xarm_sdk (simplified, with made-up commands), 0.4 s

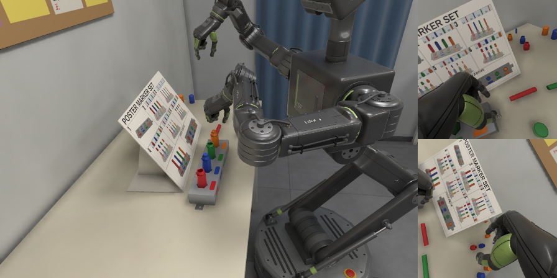R 358 -351 307, 5 -17 -98, 97 25 1, 27, tips 15 18 125, 15 76 126, 7 44 74, -10 40 66, -21 39 60. L 367 -148 119, -12 -27 -96, -92 39 1, 18, tips 15 -24 124, 15 -70 126, 6 -43 74, -10 -40 66, -22 -39 59. Base. Camera 544 728 599, -13 -84 -53, -98 20 -8
right.set_servo_cartesian([357.9, -351.1, 306.8, 179.6, 10.2, 104.1])
right.set_gripper_position(240)
right.move_thumb(14.6, 17.8, 124.6)
right.move_index(14.7, 76.0, 125.9)
right.move_middle(6.6, 43.7, 74.3)
right.move_ring(-9.8, 40.4, 66.2)
right.move_little(-21.5, 39.4, 59.7)
left.set_servo_cartesian([367.2, -148.1, 119.5, 179.6, -17.2, -112.7])
left.set_gripper_position(158)
left.move_thumb(14.8, -23.8, 124.4)
left.move_index(15.3, -69.9, 125.8)
left.move_middle(6.4, -43.5, 74.4)
left.move_ring(-10.0, -40.2, 66.4)
left.move_little(-21.6, -38.8, 59.4)
base.move(0.0, 0.0, 0.0)

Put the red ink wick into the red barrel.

right.set_servo_cartesian([340.8, -424.5, 305.8, 180.1, 1.1, 95.0])
right.move_thumb(14.7, 17.9, 124.7)
right.move_index(14.7, 76.0, 125.8)
right.move_middle(6.6, 43.8, 74.4)
right.move_ring(-9.8, 40.5, 66.4)
right.move_little(-20.8, 39.6, 59.6)
left.set_servo_cartesian([370.0, -214.3, 66.6, 179.8, -19.8, -115.2])
left.set_gripper_position(154)
left.move_thumb(14.4, -23.9, 124.7)
left.move_index(14.7, -69.7, 126.0)
left.move_middle(6.4, -43.4, 74.4)
left.move_ring(-10.0, -40.2, 66.5)
left.move_little(-21.4, -38.8, 59.2)
base.move(0.1, 0.0, 0.0)
